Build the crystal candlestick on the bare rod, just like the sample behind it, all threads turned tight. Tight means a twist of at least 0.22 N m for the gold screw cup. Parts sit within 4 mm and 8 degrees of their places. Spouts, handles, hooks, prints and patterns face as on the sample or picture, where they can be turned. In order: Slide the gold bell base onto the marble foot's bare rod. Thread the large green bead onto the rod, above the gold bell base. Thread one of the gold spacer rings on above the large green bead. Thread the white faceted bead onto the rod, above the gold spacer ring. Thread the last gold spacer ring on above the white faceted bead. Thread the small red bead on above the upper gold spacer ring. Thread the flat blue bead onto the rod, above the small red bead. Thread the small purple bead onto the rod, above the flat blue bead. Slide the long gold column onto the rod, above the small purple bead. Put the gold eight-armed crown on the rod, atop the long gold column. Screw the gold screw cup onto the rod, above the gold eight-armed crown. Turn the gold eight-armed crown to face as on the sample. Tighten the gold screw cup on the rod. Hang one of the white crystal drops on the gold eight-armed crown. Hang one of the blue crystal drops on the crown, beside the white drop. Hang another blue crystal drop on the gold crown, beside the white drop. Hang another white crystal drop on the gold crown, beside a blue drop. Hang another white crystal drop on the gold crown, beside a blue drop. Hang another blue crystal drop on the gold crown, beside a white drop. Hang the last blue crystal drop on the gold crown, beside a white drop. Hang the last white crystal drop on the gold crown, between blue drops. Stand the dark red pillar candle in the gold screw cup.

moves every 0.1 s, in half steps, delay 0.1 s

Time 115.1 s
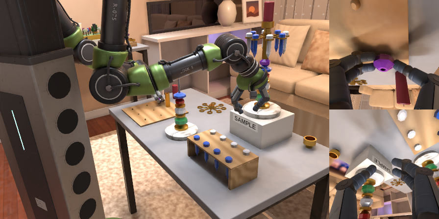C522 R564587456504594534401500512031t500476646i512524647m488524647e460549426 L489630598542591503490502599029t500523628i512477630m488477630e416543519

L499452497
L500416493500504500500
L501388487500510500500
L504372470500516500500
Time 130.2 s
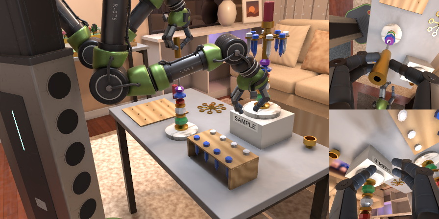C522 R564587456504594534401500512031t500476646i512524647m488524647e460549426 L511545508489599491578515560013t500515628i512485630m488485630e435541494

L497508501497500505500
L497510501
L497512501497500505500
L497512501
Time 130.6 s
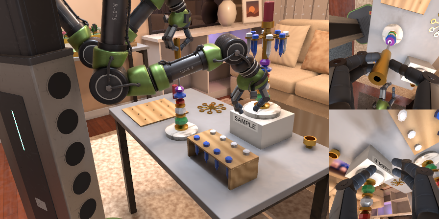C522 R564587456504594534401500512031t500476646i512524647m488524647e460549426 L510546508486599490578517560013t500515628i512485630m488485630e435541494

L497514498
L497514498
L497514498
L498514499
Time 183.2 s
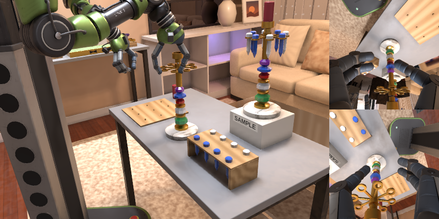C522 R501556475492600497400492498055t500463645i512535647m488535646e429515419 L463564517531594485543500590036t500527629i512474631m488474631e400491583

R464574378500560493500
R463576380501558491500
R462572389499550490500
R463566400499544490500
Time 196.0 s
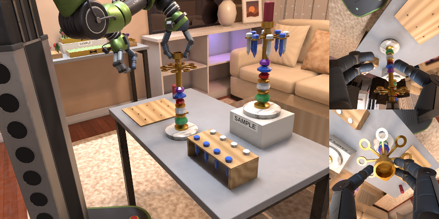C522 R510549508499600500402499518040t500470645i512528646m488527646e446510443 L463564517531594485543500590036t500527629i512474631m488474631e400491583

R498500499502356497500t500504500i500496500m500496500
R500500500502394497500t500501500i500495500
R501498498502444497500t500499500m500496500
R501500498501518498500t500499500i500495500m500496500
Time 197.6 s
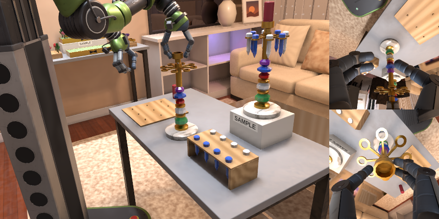C522 R510549508499600500402499518042t500468645i512527647m488527647e446510443 L463564517531594485543500590036t500527629i512474631m488474631e400491583

R499500497502358497500t500504500i500495500m500495500
R501500498502394497500t500505500m500495500
R502500501502444497500t500501500
R500500500501516498500t500501500i500499500m500499500
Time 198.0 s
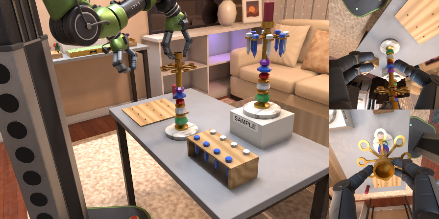C522 R510549508499600499413499450036t500471646i512525647m488525647e442512435 L463564517531594485543500590036t500527629i512474631m488474631e400491583

R499500497501580498500t500504499i500497499m500498499
R499502497501624498500t500507498i500494498m500495498
R501502498501646498500t500509498i500493498m500494498
R501500498499652497500
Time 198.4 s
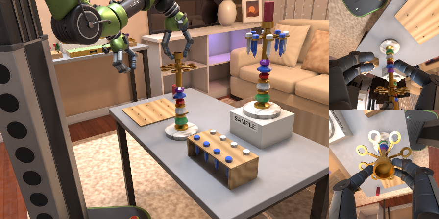C522 R510549508499600500401499486035t500472645i512524647m488524646e443512437 L463564517531594485543500590036t500527629i512474631m488474631e400491583

R501498498499646497500t500507499i500495499m500496499
R501498498499608497500t500502500i500498500m500498500 L499502497
R501500498499558497500t500499500i500501500m500501500
R501500498498484499500t500497500i500502500m500502500
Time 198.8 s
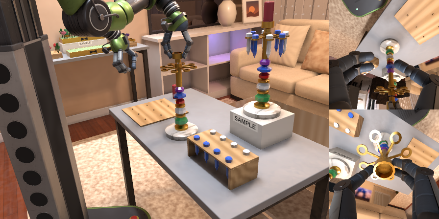C522 R510549508500600500416499554035t500472645i512525647m488524646e447508446 L463564517531594485543500590036t500527629i512474631m488474631e400491583

R499500497500420500500t500497500i500502500m500502500
R498500499500376500500
R498502496501356498500t500500499
R498500499501350498500t500501500m500501500
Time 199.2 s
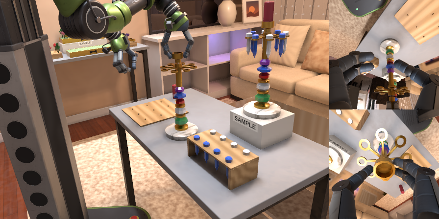C522 R510549508499600500402499518040t500469645i512527647m488526646e446510443 L463564517531594485543500590036t500527629i512474631m488474631e400491583

R500500500502356497500t500504500i500495499m500496500
R502498501502394497500i500494499m500495500
R503500499502436497500t500499500i500495500
R501500498t500501500i500498500m500499500
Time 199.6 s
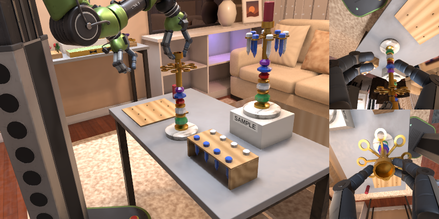C522 R510549508499600499413499450036t500471645i512525647m488524647e442512435 L463564517531594485543500590036t500527629i512474631m488474631e400491583

Rt500505499i500496499m500498499
Rt500509498i500493498m500495498
hold
Rt500508498i500491498m500493498
hold
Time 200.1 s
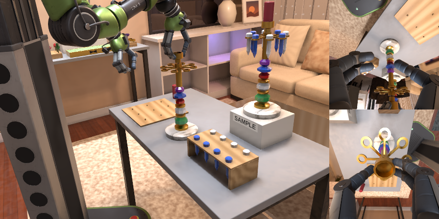C522 R510549508500600500418500443034t500474645i512525647m488524646e442513434 L463564517531594485543500590036t500527629i512474631m488474631e400491583

R499500497500508500500
R499502497500546500500
R499502497500592500500
R500502496500628500500
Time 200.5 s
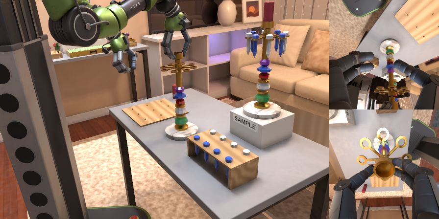C522 R510549508500600500412500453033t500474645i512525647m488524646e442513434 L463564517531594485543500590036t500527629i512474631m488474631e400491583

R499502497501646498500
R500500496499650497500
R500500496499644497500t500506499i500494499m500495499
R499500497499608497500t500502500i500498500m500498500
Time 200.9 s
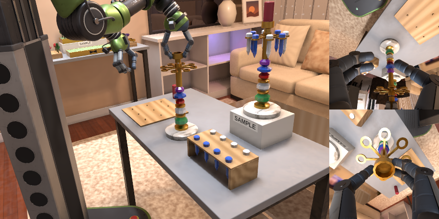C522 R510549508499600500404499526033t500473645i512524647m488523646e445510441 L463564517531594485543500590036t500527629i512474631m488474631e400491583

R499500497499558497500t500499500i500501500m500501500
R499500497498484499500t500498500i500502500m500502500
R499502497500420500500t500497500i500503500m500503500
R499502497500376500500
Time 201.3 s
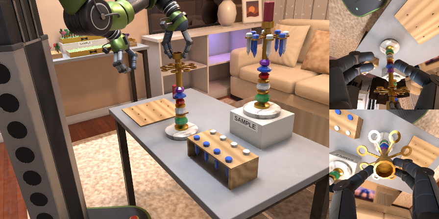C522 R511549508500600500414500551037t500471645i512526647m488525647e448508447 L463564517531594485543500590036t500527629i512474631m488474631e400491583

R499502497501356498500m500502500
R498500499501350498500t500501500i500503500m500502500
R498498499502356497500t500504500i500494499m500496500
R500498500502394497500m500495500
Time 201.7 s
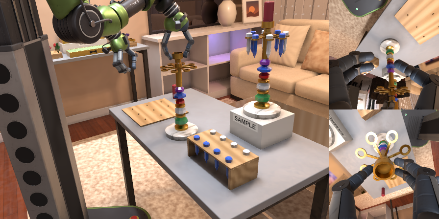C522 R510549508499600499403498478041t500470645i512529647m488528647e443511438 L463564517531594485543500590036t500527629i512474631m488474631e400491583

R502498501504444498500t500499500m500495500
R500500500501518498500t500501500i500499500m500499500
R499500497501580498500t500504499i500497499m500498499
R499502497500624500500t500508498i500494498m500495498
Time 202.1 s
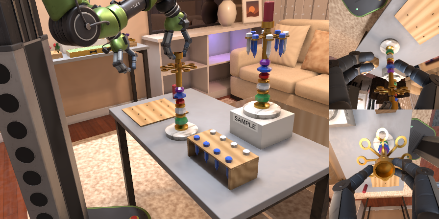C522 R510549508500600500411499454036t500471645i512525647m488525647e442513434 L463564517531594485543500590036t500527629i512474631m488474631e400491583

R501502498501644498500t500509498i500493498m500494498
R501500498499652497500t500509498
R501500498499644497500t500507499i500495499m500496499
R499500497499608497500t500502500i500498500m500499500
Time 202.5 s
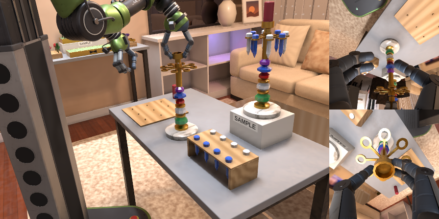C522 R510549508499600500404499526034t500473645i512524646m488524646e445510441 L463564517531594485543500590036t500527629i512474631m488474631e400491583

R499500497499558497500t500499500i500501500m500501500
R499500497498484499500t500497500i500502500m500502500
R499500497498420499500t500497500i500503500m500502500
R499502497500376500500m500502500
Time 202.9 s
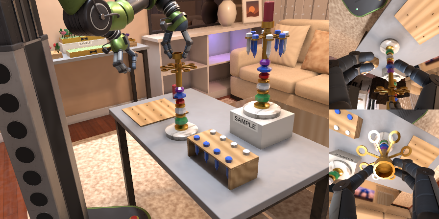C522 R510549508500600500413500550038t500471645i512526647m488525646e448508447 L463564517531594485543500590036t500527629i512474631m488474631e400491583

R499500497500356500500t500500499
R499500497501350498500t500501500m500502500
R500500500502358497500t500504500i500495500m500496500
R500500500502394497500
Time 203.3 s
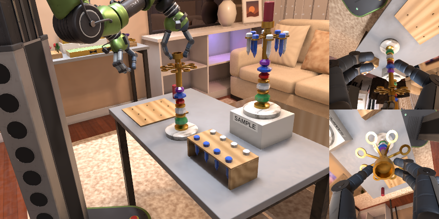C522 R510549508498600499403498477040t500470645i512527647m488527646e443511438 L463564517531594485543500590036t500527629i512474631m488474631e400491583

R502500501502444497500t500499500i500495500
R501500498501518498500t500501500i500499499m500499500
R499500497501580498500t500504499i500496498m500498499
R499500497501624498500t500508498i500494498m500495498
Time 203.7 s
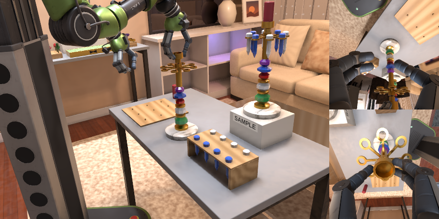C522 R510549508500600499411499454036t500471645i512525647m488524647e442513434 L463564517531594485543500590036t500527629i512474631m488474631e400491583

R501500498501644498500t500509498i500493498m500494498
R501500498501652498500i500494499
R501500498499646497500t500506499i500495499m500496499
R501498498499610497500t500502500i500498500m500499500
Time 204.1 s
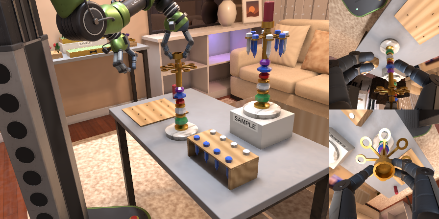C522 R510549508499600501403499526034t500473645i512524646m488524646e445510441 L463564517531594485543500590036t500527629i512474631m488474631e400491583

R499498497498558496500t500499500i500501500m500501500
R499500497498484499500t500497500i500502500m500502500
R499500497498420499500t500497500i500502500m500502500
R499502497500376500500
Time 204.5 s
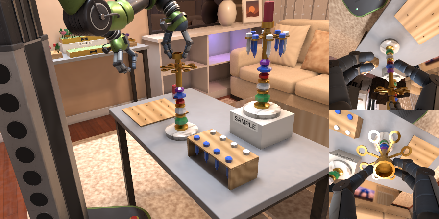C522 R510549508500600500413500550038t500471645i512526647m488525646e448508447 L463564517531594485543500590036t500527629i512474631m488474631e400491583

R499502497500356500500t500501500
R499500497501352498500t500501500
R498500499502358497500t500503500i500496500m500497500
R500500500502394497500t500504500i500495500m500496500
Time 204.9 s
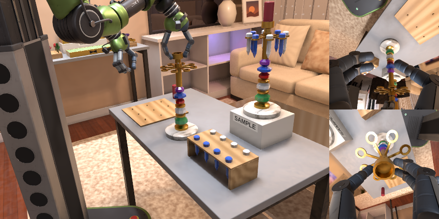C522 R510549508498600499403498478039t500470645i512527647m488526646e443511438 L463564517531594485543500590036t500527629i512474631m488474631e400491583

R500500500502436497500t500499500i500495500m500496500
Rt500501500i500499500m500500501
R501500498t500504499i500496498m500498499
Rt500508498i500494498m500495498
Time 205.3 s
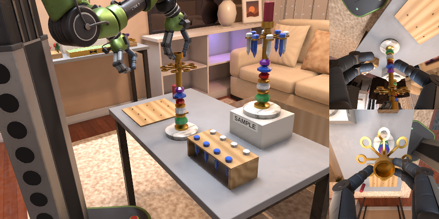C522 R510549508500600500417500444037t500471645i512525647m488524647e442513434 L463564517531594485543500590036t500527629i512474631m488474631e400491583

Rt500508498i500493498
Ri500492498m500493498
Ri500491498
R499500497500508500500
R499500497500546500500
R499500497500590500500i500492498
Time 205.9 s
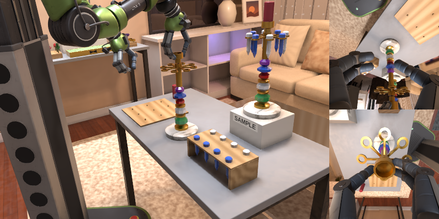C522 R510549508500600500417500444034t500473645i512525647m488524646e442513434 L463564517531594485543500590036t500527629i512474631m488474631e400491583

R500500496500626500500
R499500497501646498500
R500500496499652497500
R499500497499646497500t500506499i500495499m500496499
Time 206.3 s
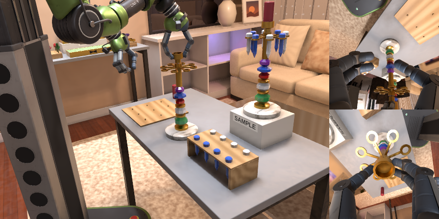C522 R510549508499600500400499496034t500473645i512524647m488523646e443511439 L463564517531594485543500590036t500527629i512474631m488474631e400491583

R499500497499608497500t500502500i500498500m500499500
R499500497499558497500t500499500i500501500m500501500
R499500497498484499500t500498500i500502500m500502500
R499500497500420500500t500497500i500503500m500503500
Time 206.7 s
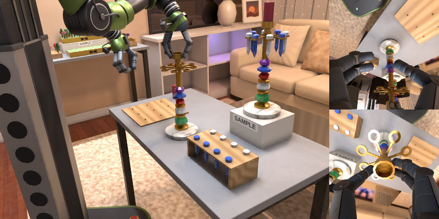C522 R510549508500600500417500556035t500472645i512525647m488524646e448508447 L463564517531594485543500590036t500527629i512474631m488474631e400491583

R499502497500376500500m500502500
R499500497500356500500
R498500499501350498500t500501500i500502500m500502500
R500500500502356497500t500503500i500495499m500496500
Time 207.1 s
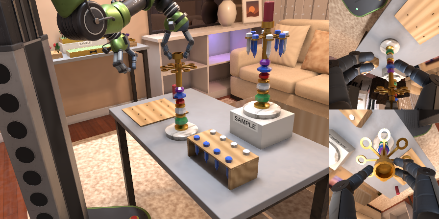C522 R510549508499600499400499508040t500470645i512527647m488527646e444511440 L463564517531594485543500590036t500527629i512474631m488474631e400491583

R500500500502394497500t500504500
R503500499502444497500t500499500
R501500498501516498500t500500501i500499500m500499500
R499500497501580498500t500503499i500497499m500498499
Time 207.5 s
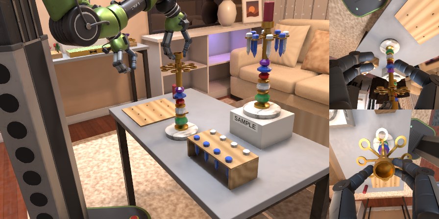C522 R510549508500600499414499448036t500471645i512525646m488525647e442513434 L463564517531594485543500590036t500527629i512474631m488474631e400491583

R499500497501624498500t500508499i500495499m500495499
R501500498501644498500t500509498i500494499m500494499
R501500498501652498500m500495499
R501500498499646497500t500506499i500495499
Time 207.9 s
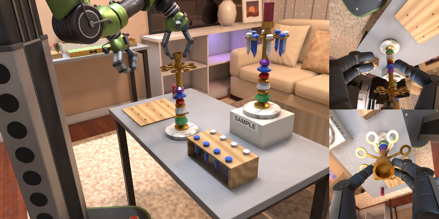C522 R510549508499600500400499496034t500472645i512524646m488524646e443511439 L463564517531594485543500590036t500527629i512474631m488474631e400491583

R499500497499608497500t500502500i500498500m500498500
R499500497498558496500t500499500i500501500m500501500
R499500497498484499500t500497500i500502500m500502500
R501502498500420500500t500497500i500503500m500503500
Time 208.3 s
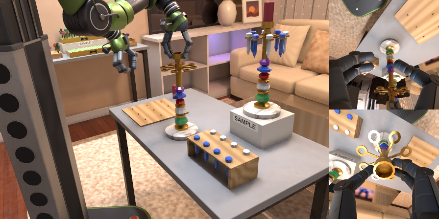C522 R510549508500600501417500556035t500472645i512525647m488524647e448508447 L463564517531594485543500590036t500527629i512474631m488474631e400491583

R499502497500376500500
R499500497500356500500t500500499
R497500498501350498500t500501500i500502500m500502500
R498500499502358497500t500504500i500496500m500495500
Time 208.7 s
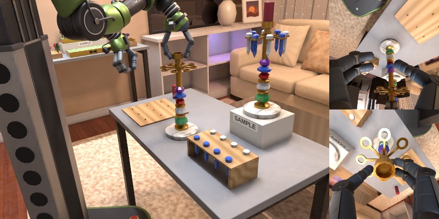C522 R510549508498600500400499508041t500469645i512527647m488527647e444511440 L463564517531594485543500590036t500527629i512474631m488474631e400491583

R500500500502394497500i500495500
R503500499502444497500t500499500
R501500498501516498500t500501500i500499500m500499500
R499500497501580498500t500504499i500497499m500497499
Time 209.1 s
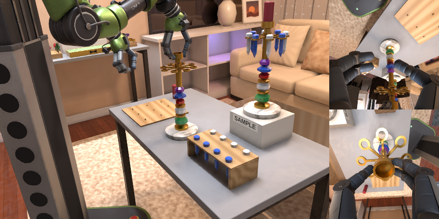C522 R510549508499600499415499448036t500471645i512525647m488524647e442513434 L463564517531594485543500590036t500527629i512474631m488474631e400491583

R499500497501624498500t500508498i500494498m500495498
R501500498501646498500t500509498i500494498m500493498
R501500498499652497500t500509498i500494498
R501500498499646497500t500507499i500496499m500495499
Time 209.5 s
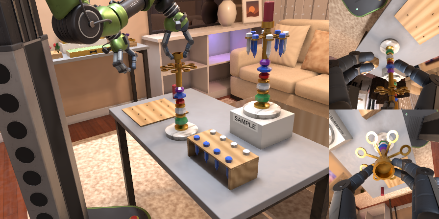C522 R510549508499600500400499496034t500472645i512524646m488523646e443511439 L463564517531594485543500590036t500527629i512474631m488474631e400491583

R501498498499608497500t500502500i500499500m500498500
R501498498499558497500t500499500i500501500m500501500
R499500497498484499500t500497500i500502500m500502500
R499500497500420500500t500497500i500502500m500502500
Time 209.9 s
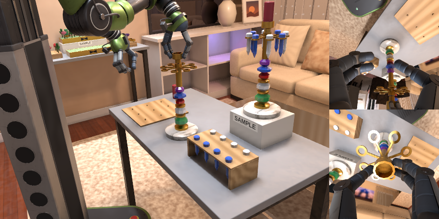C522 R510549508500600500417500556036t500472645i512525647m488524647e448508447 L463564517531594485543500590036t500527629i512474631m488474631e400491583

R499502497500376500500
R499502497501356498500t500501500i500502500m500502500
R498500499501350498500t500501500
R500500500502356497500t500504500i500496500m500495500
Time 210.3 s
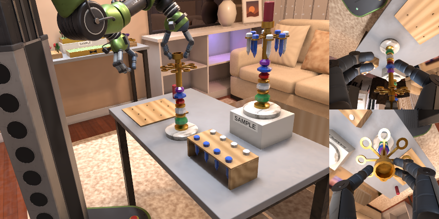C522 R510549508498600500400499508040t500469645i512527647m488526647e444511440 L463564517531594485543500590036t500527629i512474631m488474631e400491583

R500498500502392497500t500505500i500495500
R501500498502436497500t500499500i500495500
R501500498t500501500i500499500m500499500
Rt500504499i500497499m500496499
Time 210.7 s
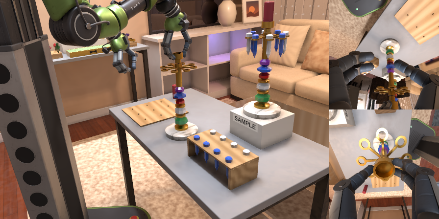C522 R510549508500600499415499447036t500472646i512525647m488524647e442513434 L463564517531594485543500590036t500527629i512474631m488474631e400491583

Rt500508498i500494498m500494498
Rt500509498i500493498m500493498
Ri500492498m500491497
Rt500508498
R499500497500508500500
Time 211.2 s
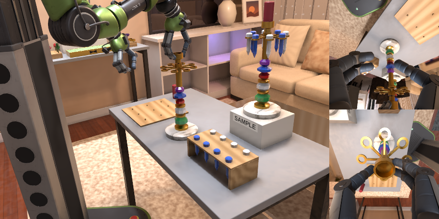C522 R510549508500600500418500443033t500474645i512525647m488523647e442513434 L463564517531594485543500590036t500527629i512474631m488474631e400491583

R499500497500546500500
R499502497500590500500
R499500497500628500500
R499500497501646498500
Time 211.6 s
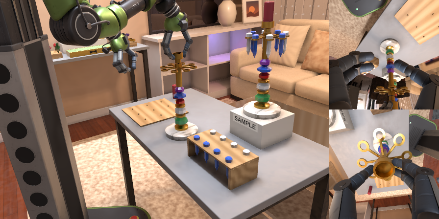C522 R510549508499600500405499467033t500473645i512524647m488523647e442512435 L463564517531594485543500590036t500527629i512474631m488474631e400491583

R500500496499652497500
R500500496499644497500t500506499i500495499m500494499
R499500497499608497500t500502500i500498500m500498500
R499500497499558497500t500499500i500501500m500501500
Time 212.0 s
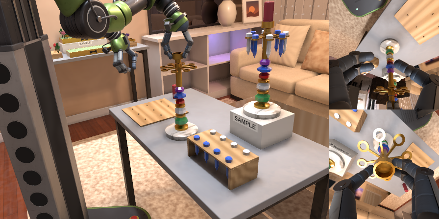C522 R510549508499600500410499544034t500473645i512524647m488523647e446509444 L463564517531594485543500590036t500527629i512474631m488474631e400491583

R499500497498484499500t500498500i500502500m500502500
R499500497500420500500t500497500i500503500m500503500
R499502497500376500500t500497500
R499500497501356498500t500498500
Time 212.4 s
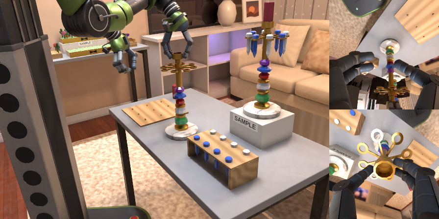C522 R510549508499600500407499537039t500470645i512527647m488526647e447509445 L463564517531594485543500590036t500527629i512474631m488474631e400491583

R498500499501350498500t500501500i500502500m500503500
R500500500502356497500t500504500i500495499m500495499
R500500500502394497500t500505500m500494499
R503500499502444497500t500499500i500495500
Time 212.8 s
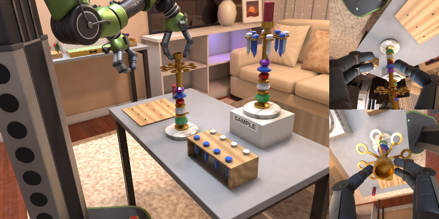C522 R510549508499600499408499460038t500471645i512526647m488526647e442512436 L463564517531594485543500590036t500527629i512474631m488474631e400491583

R501500498501518498500t500501500i500500501m500499500
R499500497501580498500t500504499i500497499m500498499
R499500497500624500500t500508498i500495498m500495498
R501500498501644498500i500495498m500494498
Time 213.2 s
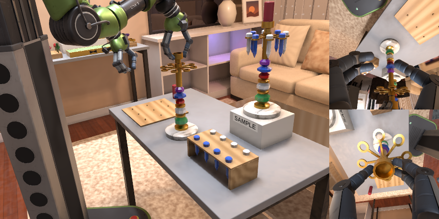C522 R510549508499600499405499468035t500472645i512524647m488524647e442512435 L463564517531594485543500590036t500527629i512474631m488474631e400491583

R501500498501650498500t500508498
R501500498499644497500t500506499i500497499m500496499
R499498497499608497500t500501500i500499500m500499500
R499498497499558497500t500499500i500501500m500501500
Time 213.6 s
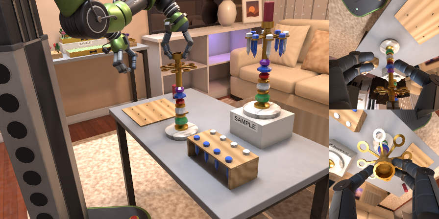C522 R510549508499600501410499543034t500473645i512524646m488524646e446509444 L463564517531594485543500590036t500527629i512474631m488474631e400491583

R499500497499484497500t500497500i500502500m500502500
R501500498498420499500t500497500i500502500m500502500
R498502499500376500500
R498500499500356500500t500501500
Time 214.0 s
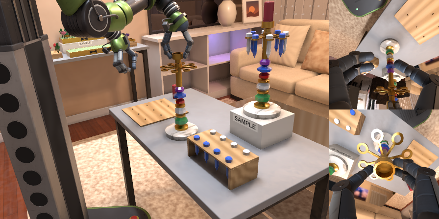C522 R511549508499600500407499536039t500470645i512527646m488526646e447509445 L463564517531594485543500590036t500527629i512474631m488474631e400491583

R498500499501350498500t500501500
R500500500502358497500t500503500i500496500m500496500
R501500498502394497500t500504500i500495500
R501500498502444497500t500499500m500495500
